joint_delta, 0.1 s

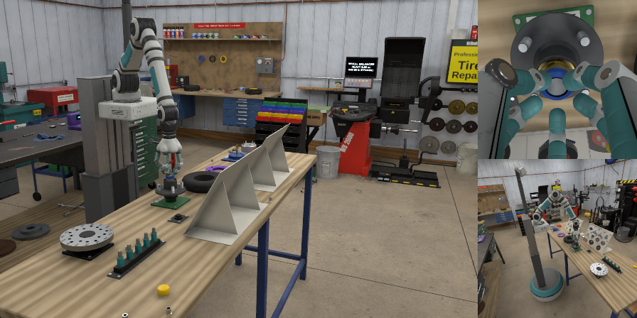R joints 31 41 111 0 27 -62, 473 -253 149, 0 0 -100, 86 51 0, 31, tips 0 -23 145, 21 -7 144, 16 18 144, -14 20 146, -23 -6 145. Torso joints 936. Base. Camera 1414 -1658 670, -39 88 -27, 91 40 1

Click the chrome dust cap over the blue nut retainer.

R485457522504497498518t500489501i511496501m506510501r494508501l490496501 B500500500
